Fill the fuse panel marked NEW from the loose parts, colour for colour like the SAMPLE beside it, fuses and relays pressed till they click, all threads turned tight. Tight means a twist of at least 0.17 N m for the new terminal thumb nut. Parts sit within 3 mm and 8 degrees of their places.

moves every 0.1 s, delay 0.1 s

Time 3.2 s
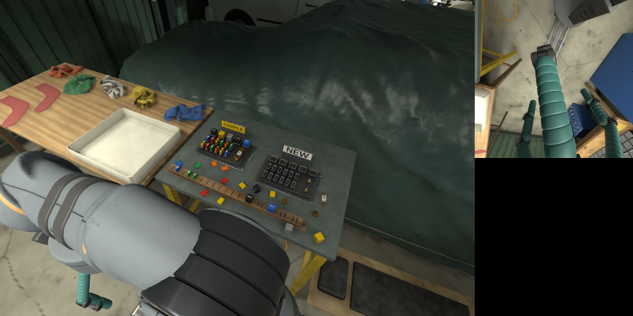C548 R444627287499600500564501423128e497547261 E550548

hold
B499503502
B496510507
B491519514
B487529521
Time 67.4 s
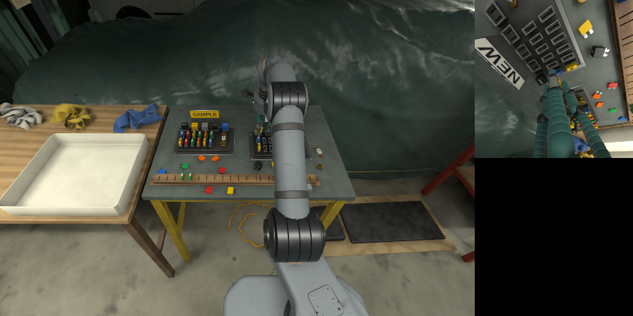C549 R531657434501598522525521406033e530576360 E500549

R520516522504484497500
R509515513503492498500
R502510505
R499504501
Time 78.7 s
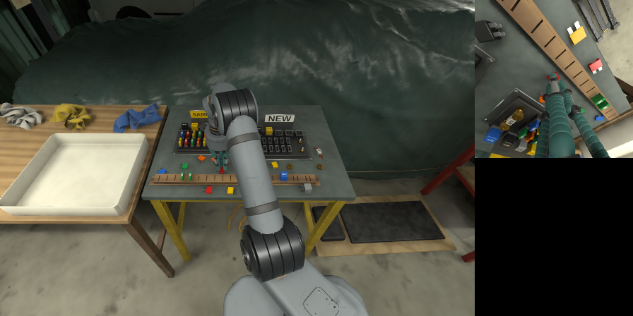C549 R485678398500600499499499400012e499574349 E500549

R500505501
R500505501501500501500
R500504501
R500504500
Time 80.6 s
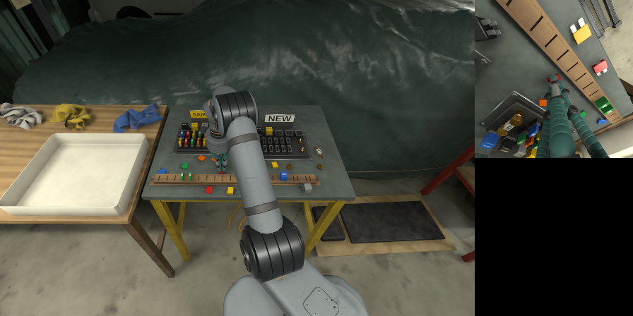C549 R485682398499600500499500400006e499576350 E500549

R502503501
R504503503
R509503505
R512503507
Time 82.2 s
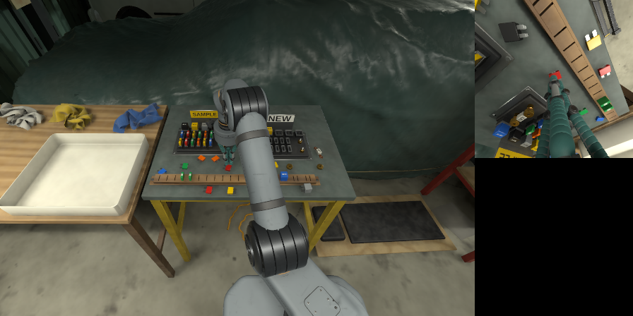C549 R493675403498600501512501401006e505574352 E500549

R500496499503458505538
R501500500503454505500
R500500500504454504500
R500500500506453504500
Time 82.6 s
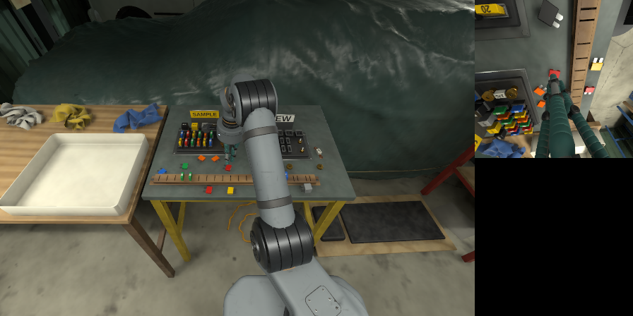C549 R492673402491600502567508427016e509569351 E500549

R500500499507453504500
R500500499507454504500
R500500499508454504500
R500500500509454504500
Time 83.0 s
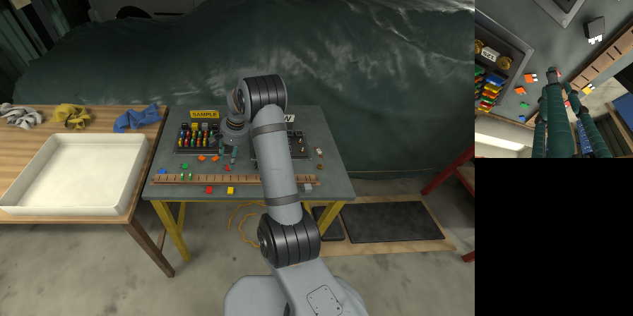C549 R492673402484599505598516488044e513567351 E500549

R500500500510454504500
R500500500511454503500
R501500499512454503500
R500500499513455503500
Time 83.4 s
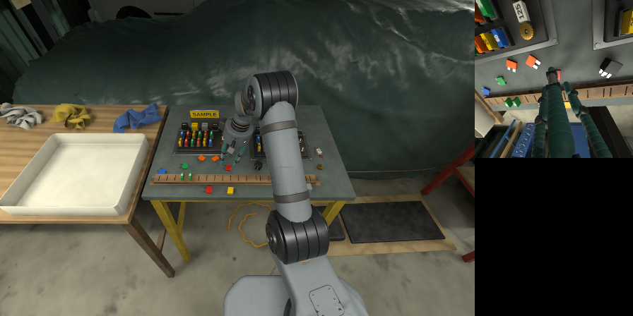C549 R492673402476597507582516555044e519565351 E500549

R500500500514455502500
R500501499515455502500
R500501499515455502500
R501503500515458502500
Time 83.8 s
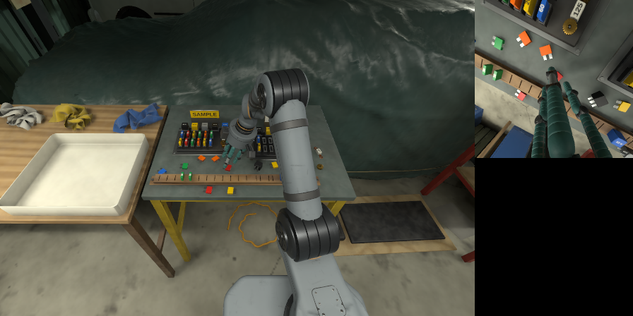C549 R492673401469595509530501596044e524564352 E500549

R501505500514463501500
R500506499511474501500
R500505499507484501500
R500503500503492500500
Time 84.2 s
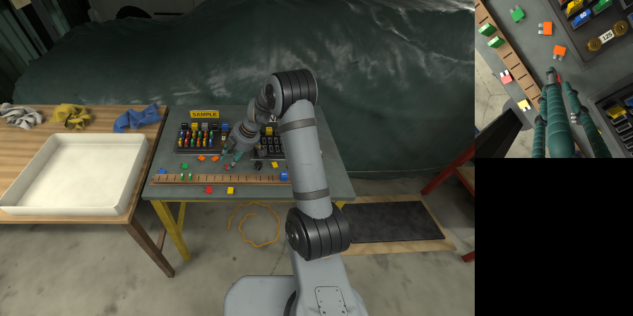C549 R492675401463592510483482597044e528565353 E500549

hold
hold
hold
hold
R500502500500501501500
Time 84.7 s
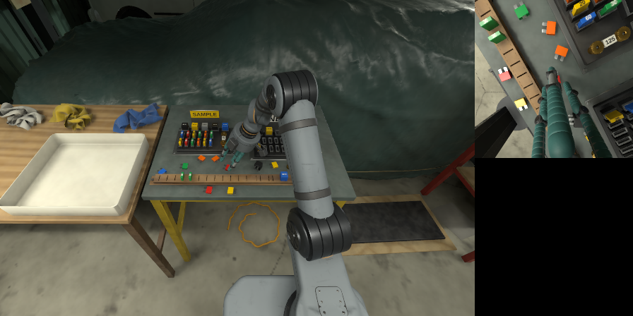C549 R492675401463592510479481596044e529566353 E500549

R499505501
R498510501
R496512501
R495510501501501500500
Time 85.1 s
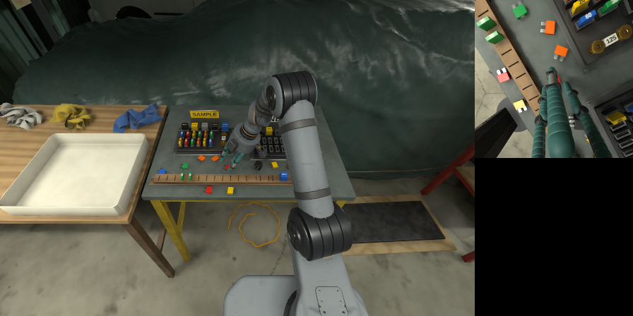C549 R492678402463592510480481596044e529567355 E500549

R496507501
R498504500
R500503501
hold
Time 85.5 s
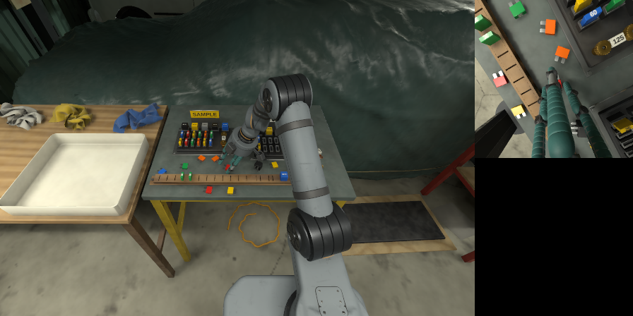C549 R491681402463592511481480596044e528569356 E500549

hold
hold
R500501500500500500490
hold
hold
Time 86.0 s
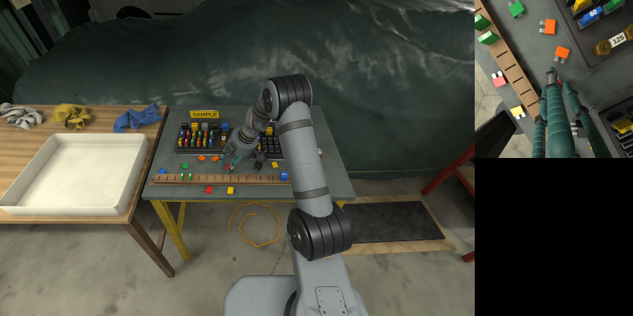C549 R491681402463592512481480596043e528569356 E500549

hold
R500500500499500500497
hold
R500501500
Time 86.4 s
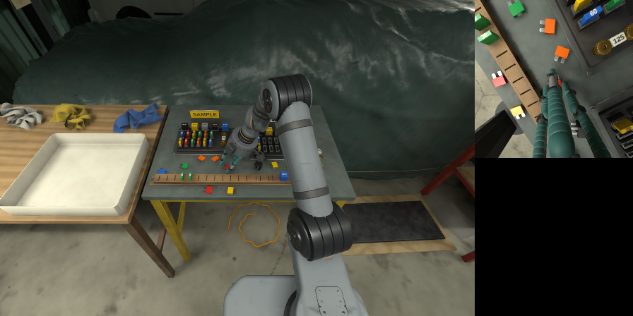C549 R491681402463592511481481596035e528570356 E500549

hold
hold
R500491500
R501482498499502500500
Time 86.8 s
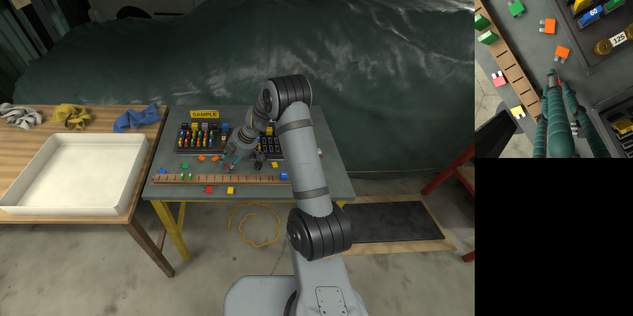C549 R491681402463592511481481596035e528570356 E500549

R503475494496508499500
R505475487493516497500
R508483480489525494500
R511494474486533492500
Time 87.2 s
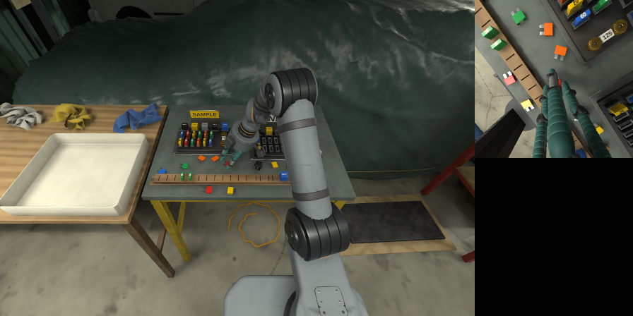C549 R492672399465593511493486599035e527563351 E500549

R512499472486537490500
R513500471487539490500
R513500470489540489500
R513502470491539488500
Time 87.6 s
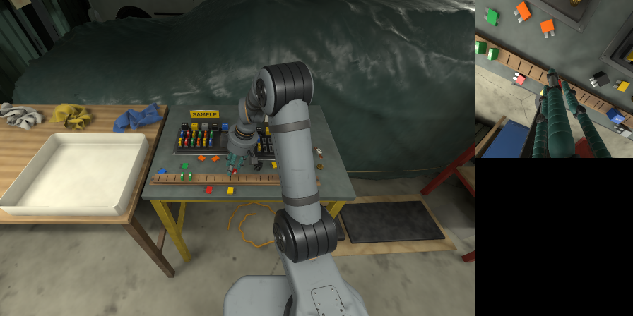C549 R497670388481598506543503590035e522557343 E500549

R511507474493535489500
R509511478495530491500
R507512486497519493500
R503509492499509496500
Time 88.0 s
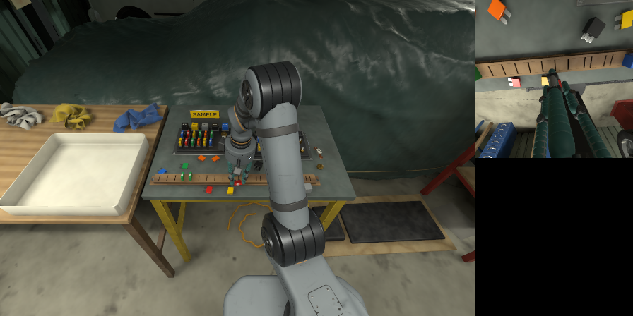C549 R502673377496600501583502556035e515555339 E500549

R501505497
R500502499500501500500
R501500500
hold
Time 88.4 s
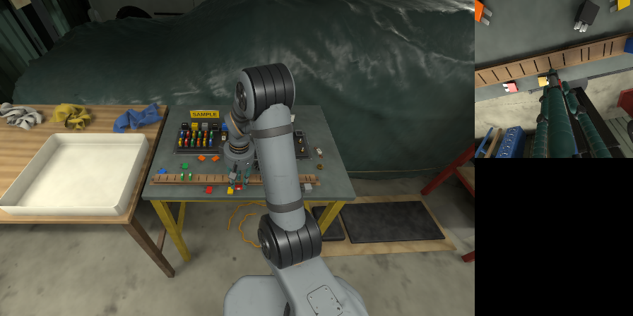C549 R502676375499600500587500549035e513556340 E500549

hold
hold
R500503504500500499500
R500506507
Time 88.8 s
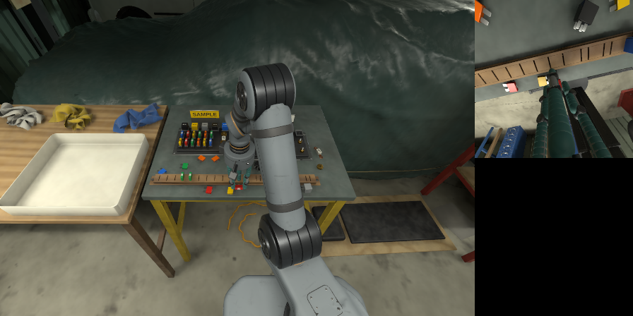C549 R503676375499600500587500549035e513556340 E500549

R499505508499499499500
R500501507
R500496507500500500500
R500494508
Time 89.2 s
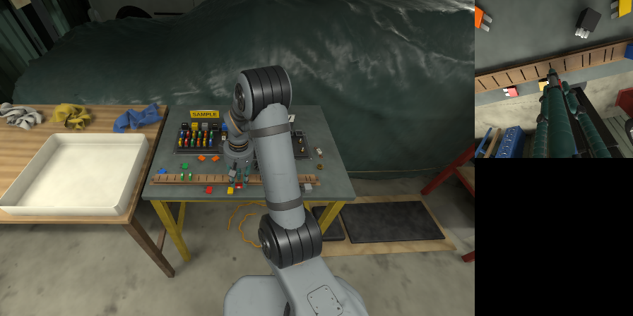C549 R502677378501600499587500549035e513558342 E500549

R500494511
R500496512
R500498513
R500499513501500500490
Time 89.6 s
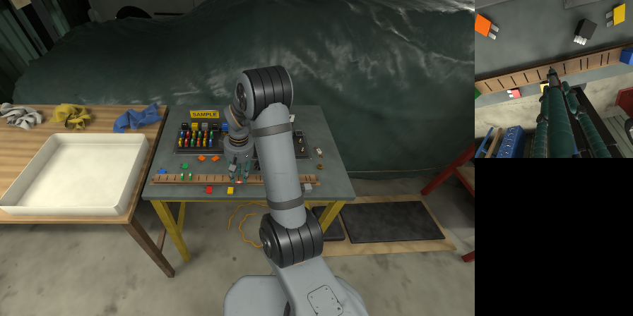C549 R503675381501600498587500549035e513558343 E500549

R499499509
hold
hold
R500498503
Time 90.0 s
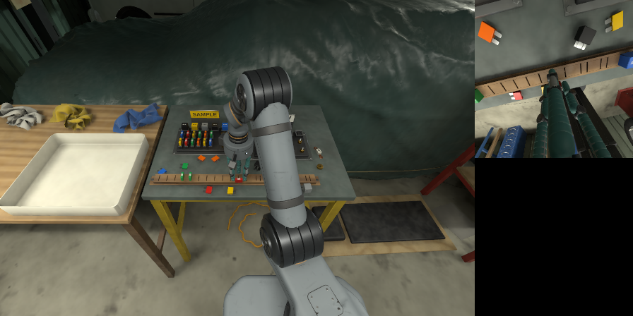C549 R502674384501600498587500549034e513560345 E500549

R500489502
R500478502
R503466505501504500500e503487484
R508462511501512500500
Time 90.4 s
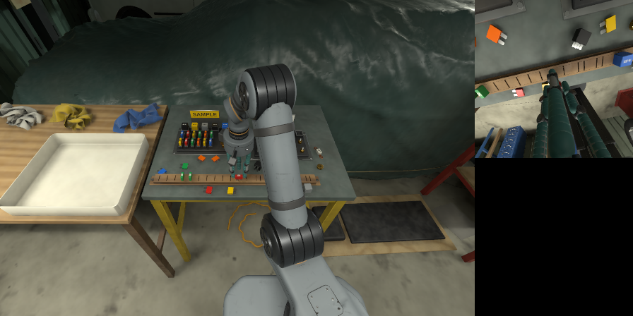C549 R503668384501600500587500548034e514557342 E500549

R516473526502524500500
R525488540502535500500
R532498550502543501500
R533500553504546501500
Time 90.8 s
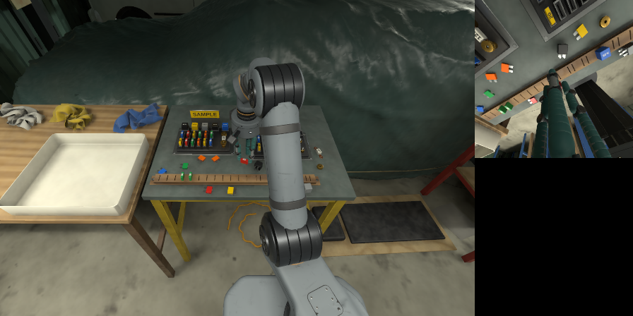C549 R511658397500600502599499510034e518557342 E500549

R534500553505548501500
R534501553505548502500
R534503553505546503500
R531507551505543503500
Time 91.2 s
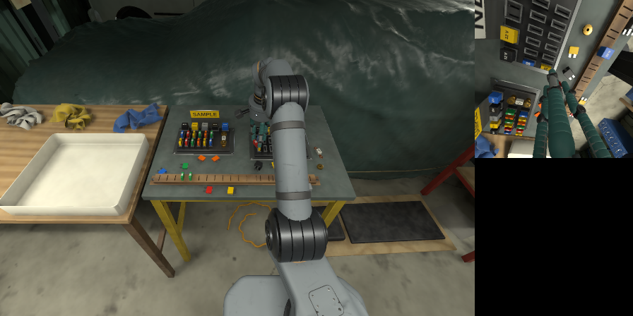C549 R526658419500600506582503443034e526569356 E500549

R524513540504534502500
R516518527503522501500
R507516515503511501500
R501512506
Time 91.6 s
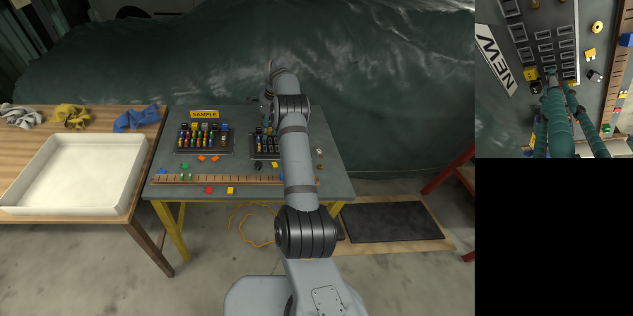C549 R535664433501600509550507414034e534588367 E500549

R499505502
hold
hold
hold
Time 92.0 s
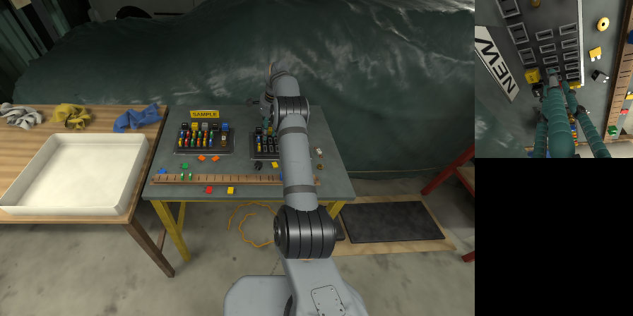C549 R535666434500599511549509413034e534590367 E500549

hold
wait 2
R501501499500500501500
R502503499500501503500
R504503498500501505500
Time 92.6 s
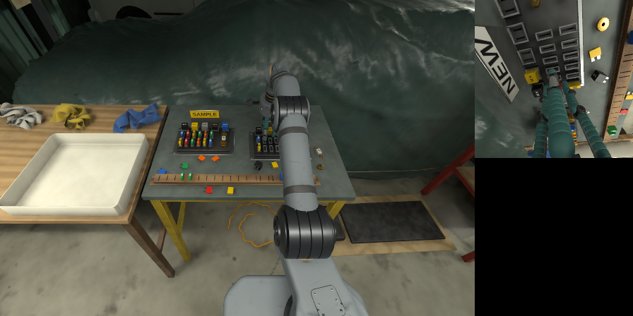C549 R535666434499599511549510413034e535589367 E500549

R504503499500500506500
R502503500
R501505500
R499505500
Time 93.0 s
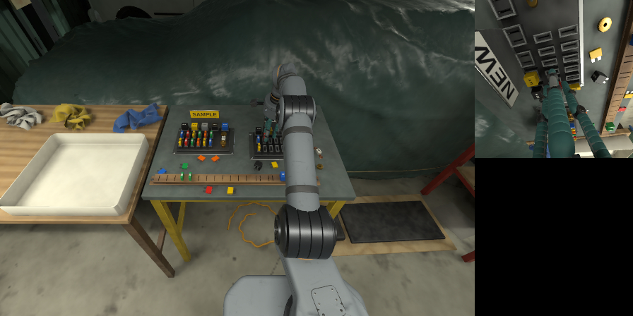C549 R536668433493599511548513413034e538589367 E500549

R500504501
hold
R501501500
R499501500
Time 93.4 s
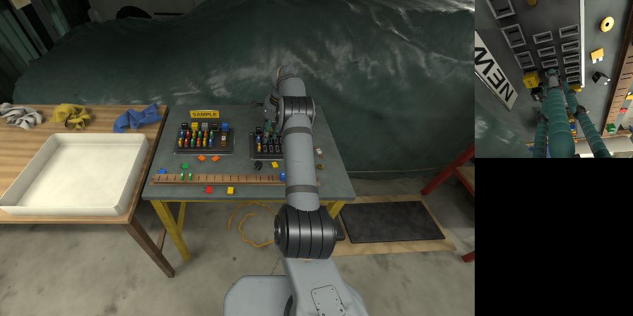C549 R536669434493599511548512413034e538590367 E500549

R499502500
R500503500
R501504500
R500505500
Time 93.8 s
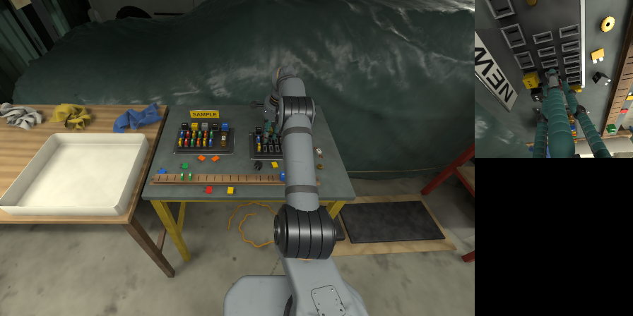C549 R537670434493599511548513413034e538590367 E500549

R500507501
R500508501
R500509501
R500511501
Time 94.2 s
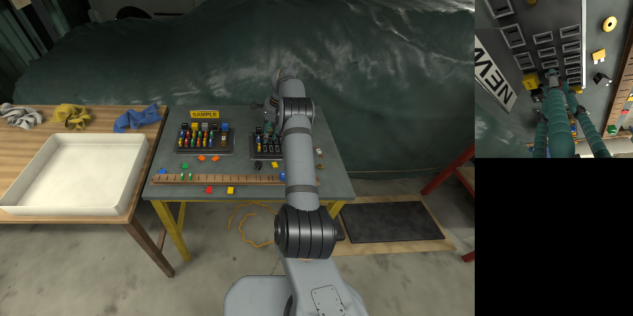C549 R537671434493599511548513413034e538591368 E500549

R500513501
R500516501
R500518501
R500520501
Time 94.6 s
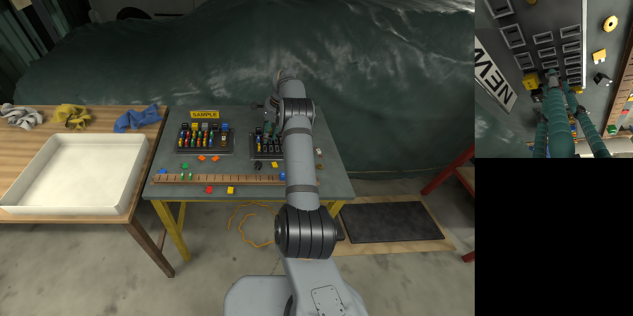C548 R537671435492599512548514413034e538591369 E500549

R500522501
R500503503499500500500
hold
hold
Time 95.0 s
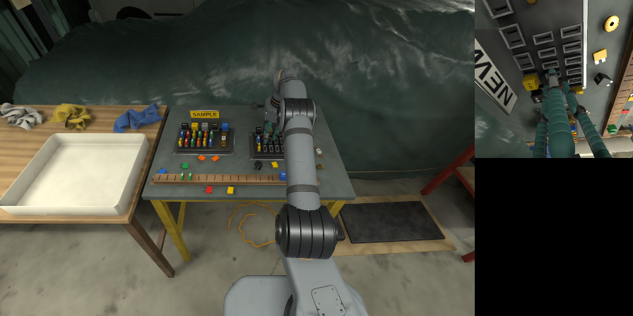C549 R537671434492599510548513413034e539591368 E500549

hold
hold
hold
hold
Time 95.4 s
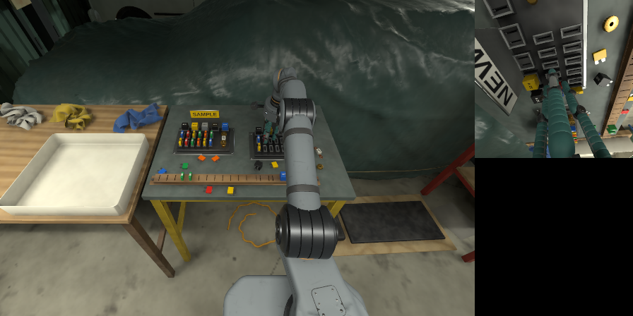C549 R537672434492599511548513413034e539592368 E500549

R500504502
R500506503
R500508503
R500510503
R500511503
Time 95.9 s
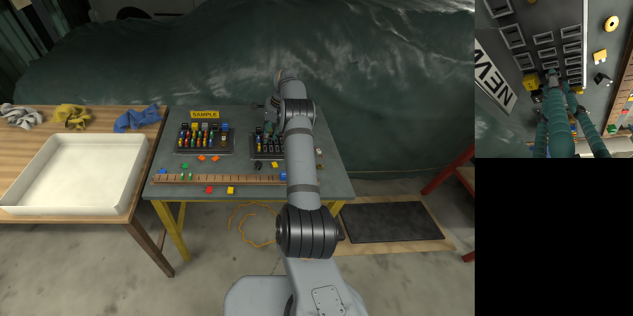C549 R537672435491599511548514413034e539592369 E500549

R500513504
R500514504
R500516504
R500518504
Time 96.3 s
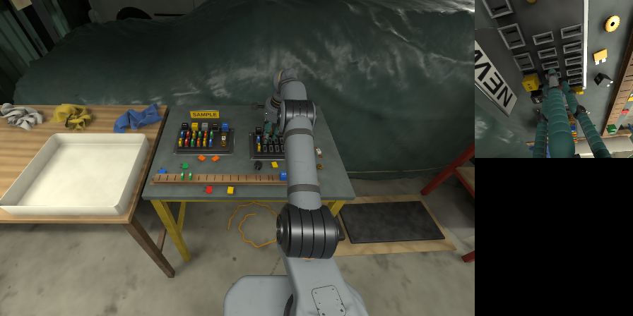C548 R537672435491599511548514413034e539593370 E500549

R500518504
hold
hold
R500504504500500500500
